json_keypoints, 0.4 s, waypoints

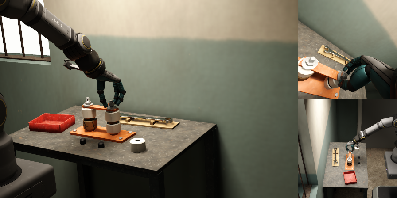R 502 -44 910, -1 1 -100, 93 -36 -1, 26, tips 13 20 104, 20 59 105, 5 59 105. Base. Camera -609 -860 1319, 82 50 -28, 51 -86 -6
{"arm": {"points": [502.9, -44.5, 1029.7, 480.7, -35.3, 910.0, 523.4, -51.8, 909.5], "thumb": [12.7, 20.3, 104.1], "index": [20.5, 58.6, 105.2], "middle": [5.5, 58.8, 105.0]}, "base": [0.0, 0.0, 0.000]}

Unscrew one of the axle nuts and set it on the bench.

{"arm": {"points": [503.6, -45.1, 1030.7, 497.2, -22.9, 910.7, 510.6, -67.0, 910.7], "thumb": [12.8, 20.1, 104.2], "index": [20.4, 59.2, 105.2]}, "base": [-0.1, 0.0, 0.000]}
